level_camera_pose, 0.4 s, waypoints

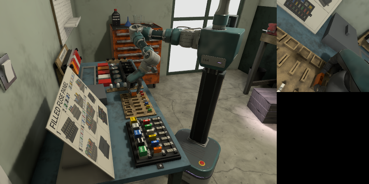R -27 511 869, -1 100 -1, -97 -2 -23, 13, tips 15 27 124, 15 67 125, 6 43 73, -10 40 65, -21 39 59. Camera 556, 0 51 86, 100 0 0
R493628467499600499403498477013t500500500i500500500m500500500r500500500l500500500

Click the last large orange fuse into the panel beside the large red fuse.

R493624467499600499403498477000t502524492i504478492m500500496r500500496l501500496
